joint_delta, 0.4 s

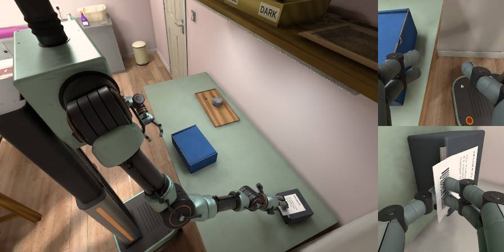R joints 7 25 56 0 -20 30, 562 -538 82, 68 -34 -65, 61 -24 76, 0, tips 0 -7 145, 12 11 146, -12 10 146. L joints -23 12 97 73 -83 -23, 267 99 141, -3 -87 -50, -98 12 -14, 49, tips 0 34 145, 12 -32 147, -12 -33 147. Torso joints 921. Base. Camera 76 -565 925, 37 58 -73, 83 -55 -2

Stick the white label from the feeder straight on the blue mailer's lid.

R491509533525468485500t500507497i500492497m500494498 L499500501500500500501t500500500i500500500m500500500 B500500500
